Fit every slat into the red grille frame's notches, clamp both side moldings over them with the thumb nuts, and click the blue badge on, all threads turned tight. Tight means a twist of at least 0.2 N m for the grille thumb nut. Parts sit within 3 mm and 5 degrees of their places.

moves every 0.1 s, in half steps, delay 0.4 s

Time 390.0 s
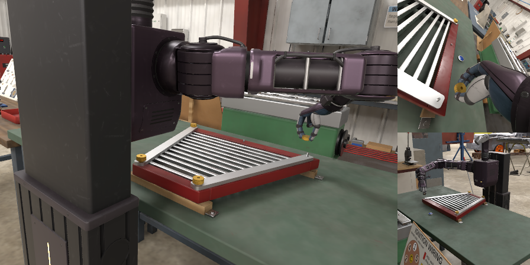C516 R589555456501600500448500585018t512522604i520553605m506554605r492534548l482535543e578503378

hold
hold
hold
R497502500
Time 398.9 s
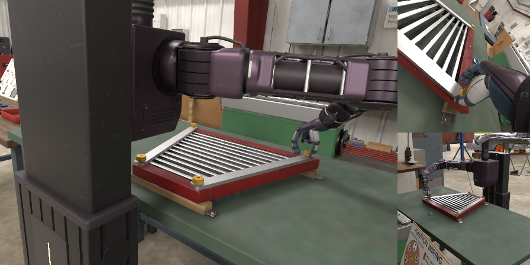C516 R585565446500600501438500579030t511517605i520560605m506560605r492534555l482533550e577506370

R438498484e497488462
R463496469
R499498477t508505500
R521498495t506507500
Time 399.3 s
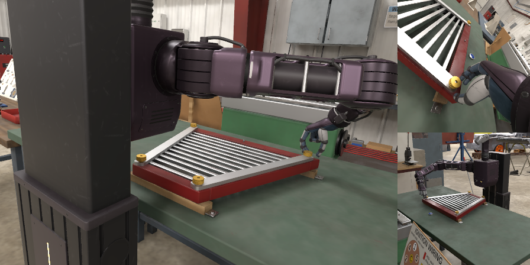C516 R592565453499600500438499579029t513519605i520561605m506560605r492534555l482533550e578507379

Rt502503500
R504500501t500501500
Rt499499500
Rt499499500
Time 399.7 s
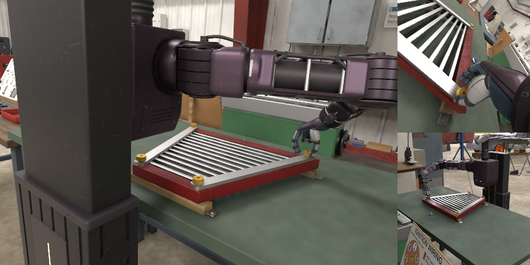C516 R586564449500600501438500579031t512517605i520560605m506560605r492534555l482533550e578506373

hold
hold
hold
R497498498
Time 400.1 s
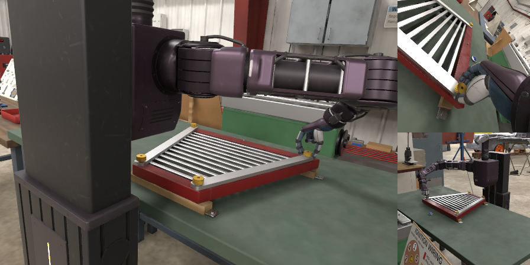C516 R588565449500600500438500579028t513519605i520560605m506560605r492534555l482533550e578506374

R489498478
R486498464498500499500
R519500494
R552500537
R530502555e509498565
R486502544m499495499
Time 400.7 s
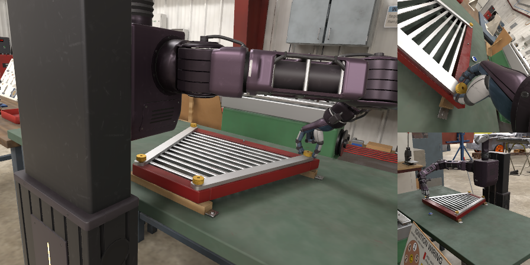C516 R588565448500600500438500579029t513519605i520560605m506560605r492534555l482533550e578506372

R448500508m500499500
R442496472
R466496447m500501500
R499496448t509507500
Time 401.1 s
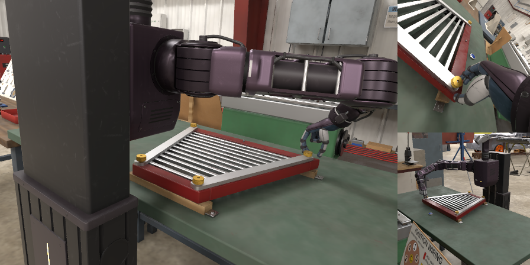C516 R593565451500600500438500579030t513518605i521562606m506561605r492534555l482533550e578506379

R544498489t504504500
R564502537t501501500
R535502558t499500500
R487504547m499495499e504494532
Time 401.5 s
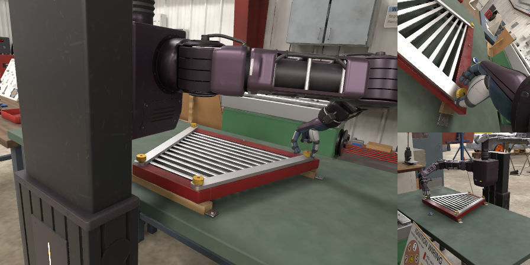C516 R585565448501600500438501579032t510515605i520560605m506560605r492534555l482533550e578506372

R449500506m500499500e500490483
R440496470e497494449
R466496447e494500439
R499496448t509507500e493502454
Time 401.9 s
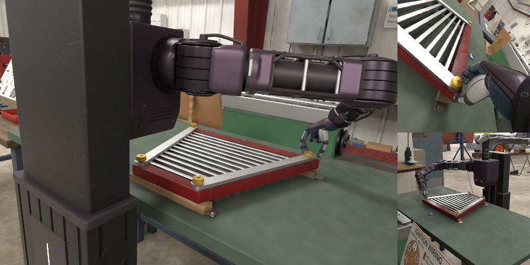C516 R593565452500600500438500579030t513519605i521562605m505561605r492534555l482533550e578507379

R544498489e503502509
R565500536t501501500e510502563
R535502558
R487502547m499495499
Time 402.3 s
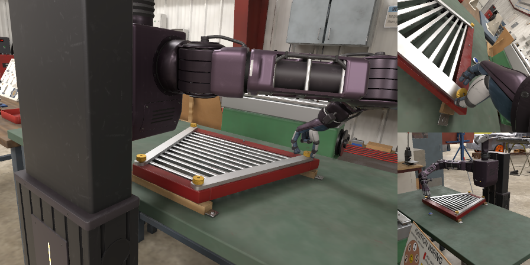C516 R585565448501600500438501579032t510515605i520560605m505560605r492534555l482533550e578506372

R448500508m500499500
R441496469
R466496447
R499496448t509507500
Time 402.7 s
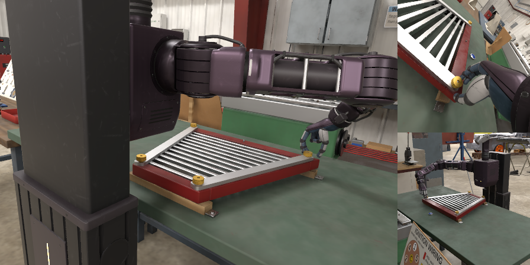C516 R593565451500600500438500579030t513519605i521562606m506561606r492534555l482533550e578506379

R543498491t503504500
R564502537e511502564
R536502557t499500500e509498565
R490502546m499495499e502496533
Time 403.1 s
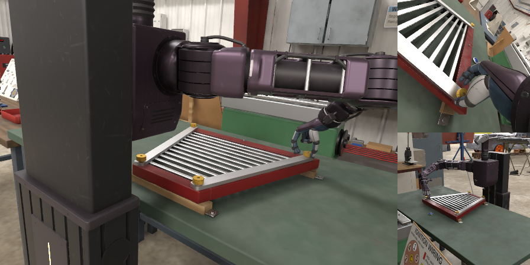C516 R585565448501600500438501579032t510515605i520560605m505560605r492534555l482533550e578506372

R448500508e497496483
R440496470e494494452
R465496446
R499496448t509507500m500501500
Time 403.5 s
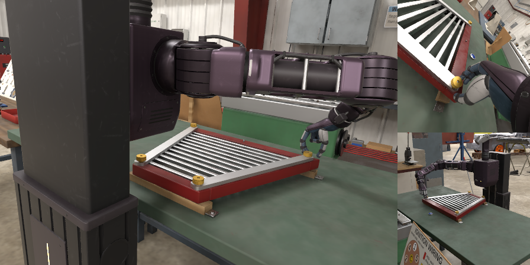C516 R593565452500600500438500579030t513519605i521562605m506561606r492534555l482533550e578506379

R546498490
R566500539t501501500
R533502557m499495499
R485502546m499495499
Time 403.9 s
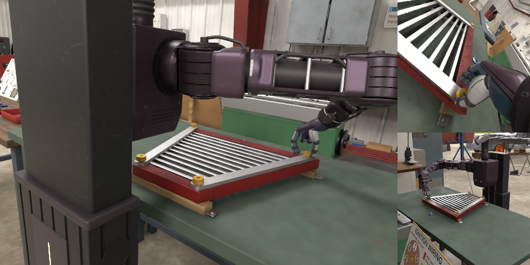C516 R585565448501600500438501579032t510515605i520560605m505560605r492534555l482533550e578505372

R448500505m500498500
R442496474
R475496470
R510496485t508507500m500501500
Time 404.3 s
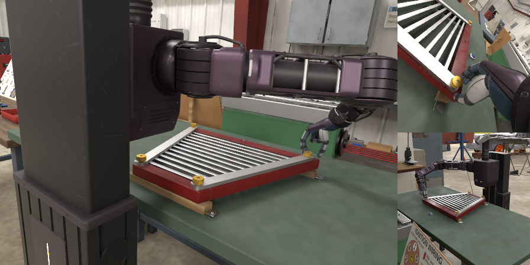C516 R593565452500600500438500579030t513519605i521562605m505561606r492534555l482533550e578506379

R523498499t505506499
Rt501502500
hold
hold
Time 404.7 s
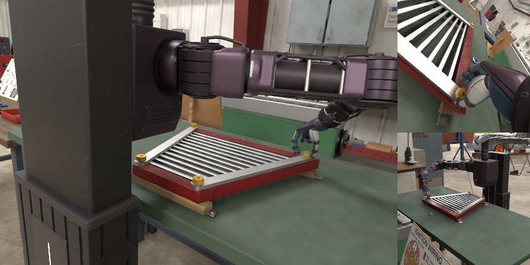C516 R585565450501600500438501579033t510514605i520560605m505560606r492534555l482533550e578506374

Rt499499500
hold
hold
hold
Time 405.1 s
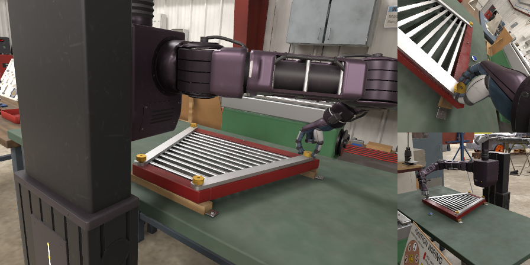C516 R589565450500600500438500579028t514519605i520560605m505560606r492534555l482533550e578506375

Rt500505500i500495500m500494500
hold
Rt500505500i500495500m500494500
Rt499500500i500495500m500494500
Ri500495500m500499500
Rt500501499i500499500m500498499
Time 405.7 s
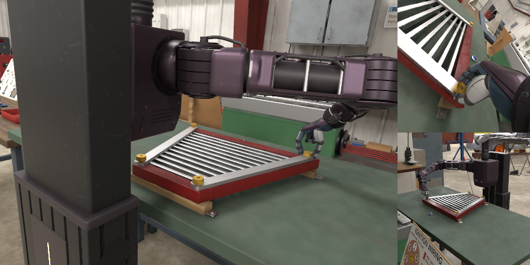C516 R588565449500600500438500579028t513519605i520559605m505560606r492534555l482533550e578506375

Rt501513496i499496498m500494497r500500499
Rt502522493i498493497m499490496r500500497l500500498
Rt502522493i498491497m499490496l501500498
Rt502520494
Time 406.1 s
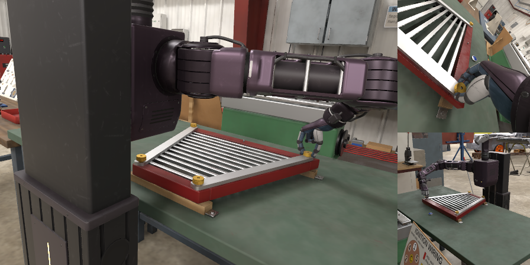C516 R588565450500600500438500579021t513520605i520554606m505554606r492534555l482533550e578506375

Rt501519494r500500498l501501498
Rm500489496r500500498
Rr500500498l500500498
hold
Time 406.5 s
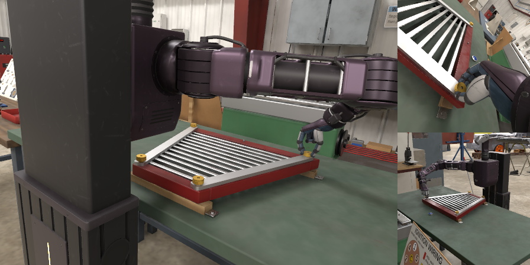C516 R588565449500600500438500579017t513523604i520553605m505554605r492534553l482533548e578506375

Rr500500498l500500498
hold
hold
Rr500501498l500501499
R499498502
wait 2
R499500502500514500500t501523491i499489496m500488494r500501499l500501499
R499500502500528500500t502526490i498488496m500487494
R499498502500532500500t502527489m499486493
R499498502500530500500r500501500
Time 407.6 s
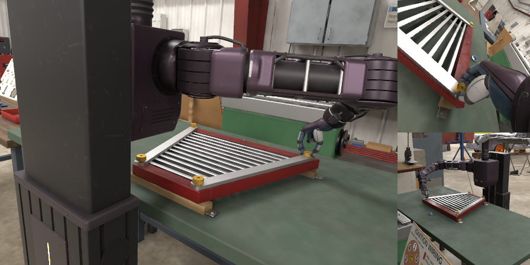C516 R588565449500600500438500579017t513523604i520553605m505554606r492534548l482534544e578506375

R499498502500528500500t504524491i498490496m499487494
R499498502501526498500t505527489i498489496m500485493
R500500503501524498500
R499498502500522500500
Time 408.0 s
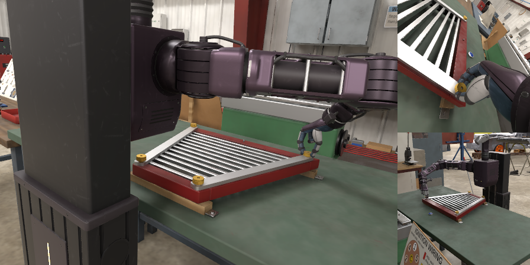C516 R588565449500600499450500587017t511524604i520552605m506554605r492535547l482535543e578506372

R499498502500522500500t506527489
R500498503500520500500
R500498503500520500500
R499498502500520500500t508527489
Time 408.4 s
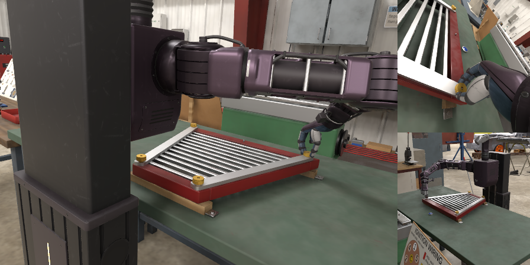C516 R588565449500600500467500594017t510523604i520552605m506554605r492536547l482535543e577506368

R499498502500522500500
R500498503500522500500t510527489
R500498503500520500500
R499498502500520500500
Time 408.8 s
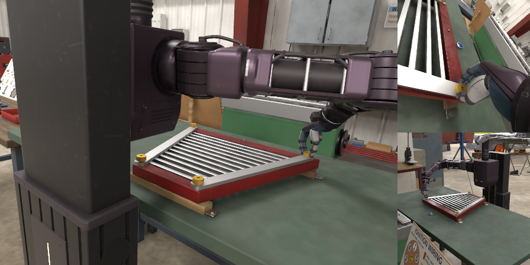C516 R588565449500600499480500598017t509524604i520552605m507554605r492536547l482535543e576505366

R499500502500520500500
R499498502501520498500t511528488m498484492
R499498502500516500500
R500498503498512499500
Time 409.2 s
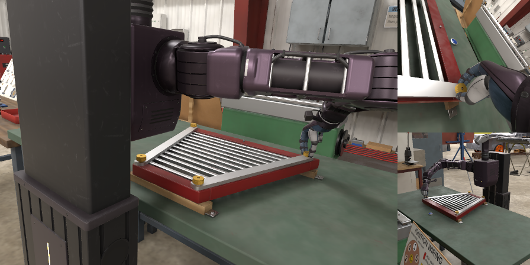C516 R588565450500600500494500600017t509523604i520552605m507554605r492536547l482535543e576505365

R500498503498508499500
R500498500500508500500
R500498500500508500500t512528488m497483492
R500498503500508500500
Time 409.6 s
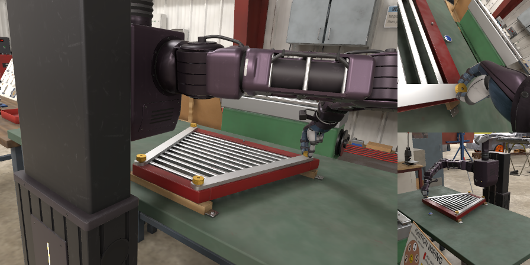C516 R588565450500600500507500600017t509524604i520551605m507555605r492536547l482535543e576505363

R500498503500508500500
R499498502500508500500
R499498502498508499500t511528488m500486493
R499498502498508499500
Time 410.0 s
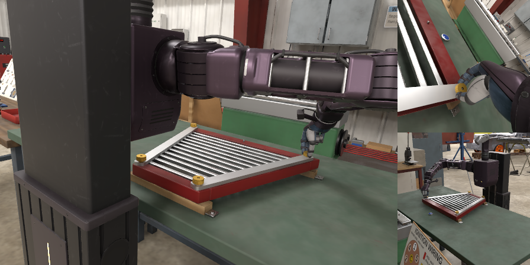C516 R588565450500600500512500599017t510524604i520551605m507555605r492536547l482535543e576505363

R499498502500508500500
R500498503500508500500
R500498503500508500500
R499498502501508498500
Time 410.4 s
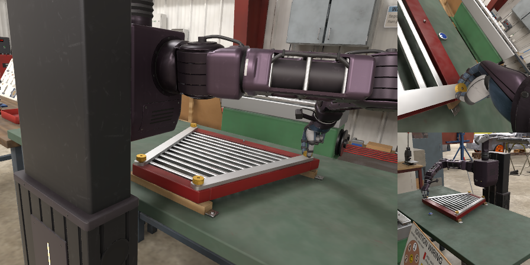C516 R588565450500600499516501599016t511524604i520551605m503553605r492536547l482535543e576505363

R499498502501508498500t512528488i498489496m502487494
R500498503500508500500
R497500500500498500500
hold
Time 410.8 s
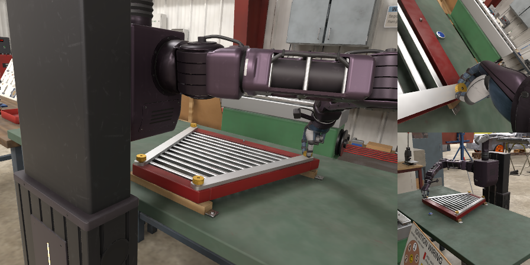C516 R588565450500600499521501598016t511524604i520551605m503553605r492536547l482535543e576505363

hold
hold
R496500502
Rt508520493i497492497m499489496
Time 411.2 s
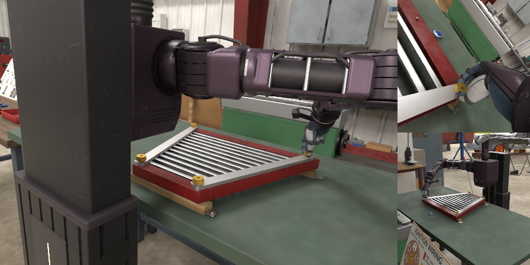C516 R588565449500600500523500597016t512524604i521551605m505554605r492536547l482535543e575505363

Rt502506499i499498499m500497499
Rt500499500i500501500m500501500
Rt501497500i501503500m501503500
Rt502495500i500506500m501505500
Rt502491499i500512500m501511499r500499504l500500502
Rt501492500i499510501m500509500r500499503l500498504
Rt500496500m500505500r500498506l501497504
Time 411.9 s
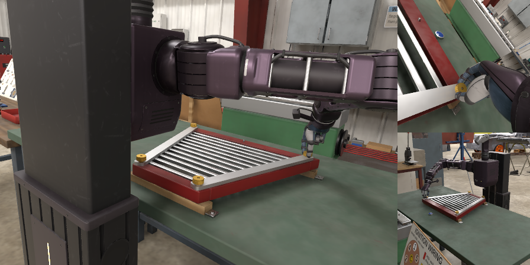C516 R588565450500600500522500598018t511522604i521552605m504555605r492536547l482535543e575505363

Rl501498504
Rt500501500i499500500m500499500r500499504l500500502
Rt500501500l500500502
R497496500r500500502
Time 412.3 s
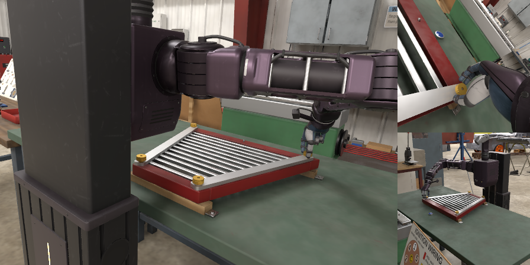C516 R588565450500600500522500598036t513514604i521562605m505564605r492535550l482535545e575505363

R497490500
R497478500l500500501
R495464507
R482454529500504500500
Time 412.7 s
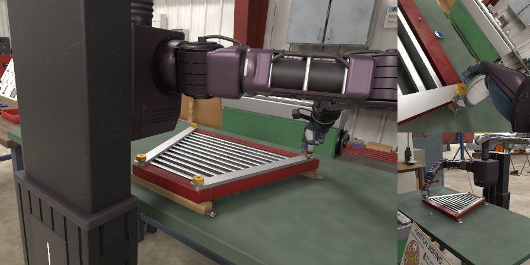C516 R588565450500600500522500597038t513514604i520564606m505564605r492534554l482533549e575505363

R466456556500506500500
R452470583500506500500
R446486599500508500500
R442498604500508500500e509480606
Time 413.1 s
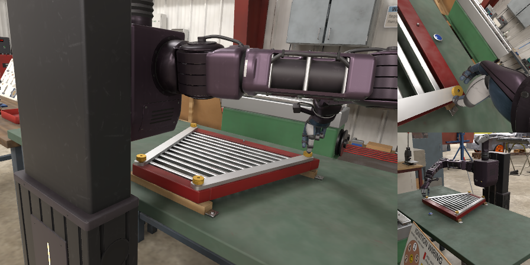C516 R588560450500600500523500597037t513514604i520564606m505564605r492534555l482533550e575504362

R441500603500508500500e501484610
R442498601501510498500e494492610
R443500599501510498500e486496607
R444504598501508498500
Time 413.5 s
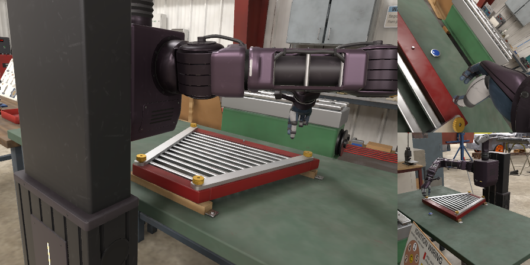C516 R578555468500600500528500596037t513514604i520564606m505564605r492534555l482533550e578501376

R447512590500508500500
R457522572
R470536550501504498500
R483550525
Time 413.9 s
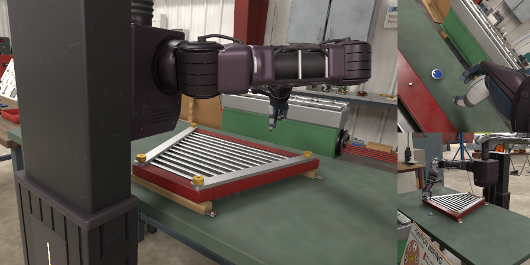C516 R567555488500600499534501594037t513514604i520564606m505564605r492534555l482533550e577498399

R491558509
R497552500
R497542500e498520503
R497522500e499508502
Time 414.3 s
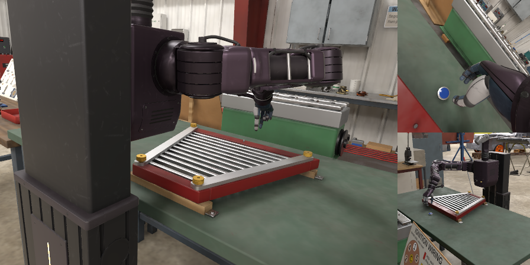C516 R559561502500600499537501593037t513514604i520564606m505564605r492534555l482533550e572501416

Re500502500
R497500498
hold
hold
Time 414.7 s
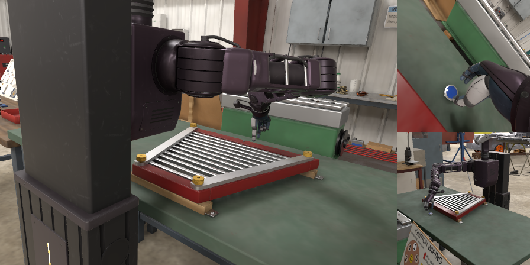C516 R559571502500600499537500593037t513514604i520564606m505564605r492534555l482533550e571507419

hold
R497504500t500494500i500506500m500506500
R496512499
R496516499t500495500
R496516499
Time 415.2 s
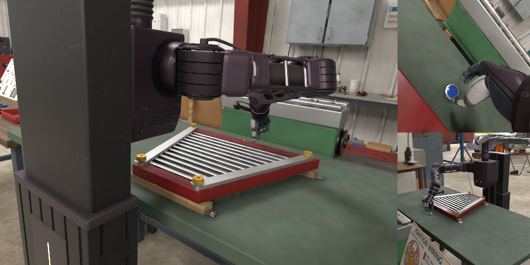C516 R559571502500600500537500593037t513514604i520564606m505564605r492534555l482533550e571508419

R496516499
R496518499
R496522499e497508505
R497524500
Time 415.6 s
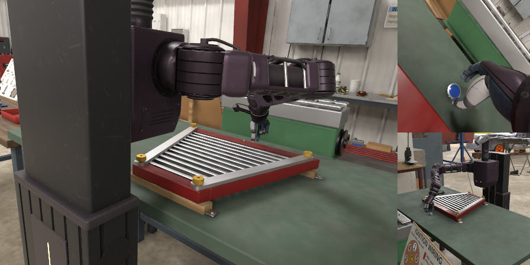C516 R559574502500600500537500593048t513509604i520570606m505570605r492534555l482533550e571509419

R497516500502500501500
hold
R498500499
hold
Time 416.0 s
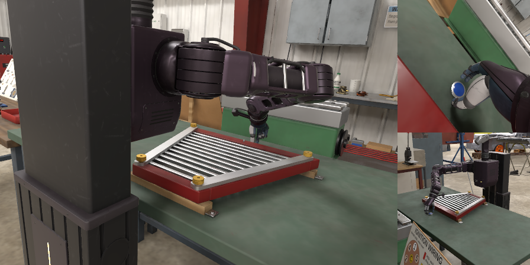C516 R558578502500600499537500593049t513508604i520570606m505570605r492534555l482533550e570511420

hold
Rt500506500i500496500m500495500
hold
Ri500496500m500495500
Rt500504500i500495500m500495500
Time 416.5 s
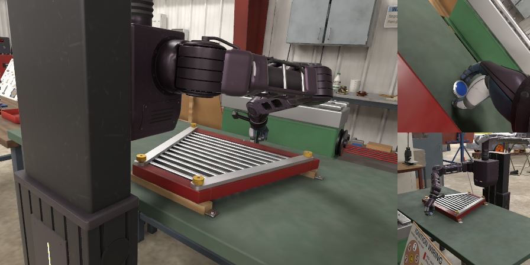C516 R558580502500600500537500593049t513508604i520570606m505570605r492534555l482533550e570512420

Rt500504500i500495500m500495500
Ri500494500m500495500
Rt500499500i500494500m500499500
Rt500501500i500498500m500499500
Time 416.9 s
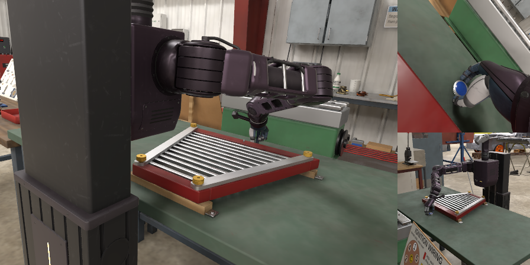C516 R558580502499600500537500593039t513514604i520566606m505565605r492534555l482533550e570512420

Rt500507499i500497499m500497499r500500499
Rt501515497i499496498m500494498r500500497l501500498
Rt501517497i499494499m500493498
Ri499493499
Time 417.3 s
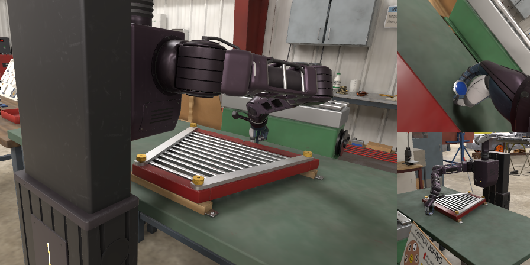C516 R558580502499600500537500593034t513514605i520561606m505562606r492534555l482533550e570512420

Ri499492499m500492498r500500498l501500498
R497496500r500500498
R497486500r500500498l500500498
R497472500r500500498l500500498
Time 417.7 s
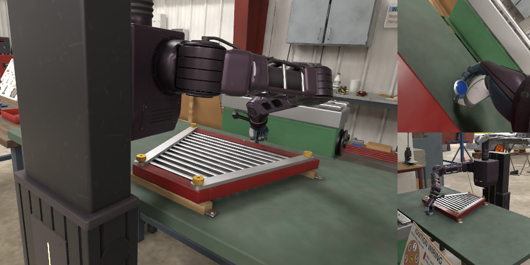C516 R558580502499600500537500593031t513517604i520561605m505561605r492534553l483533548e570512420

R498450499
R498426499r499500498l500500498
R491410491
R480404476e510440475
